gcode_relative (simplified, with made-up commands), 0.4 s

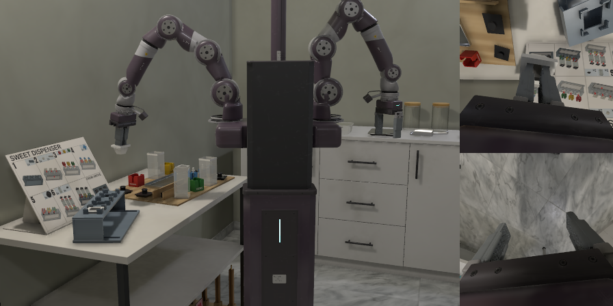R 53 -417 299, 0 0 -100, 92 40 0, 94. L 87 598 259, 11 18 -98, -85 53 0, 13. Base. Camera -1877 118 592, 98 3 -19, 3 -100 -1

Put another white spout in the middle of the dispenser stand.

T1 G91 G1 X-0.3 Y0.0 Z0.0
T2 G91 G1 X-91.4 Y5.0 Z-19.7 A-0.1 B-0.4 C13.9 S22.1
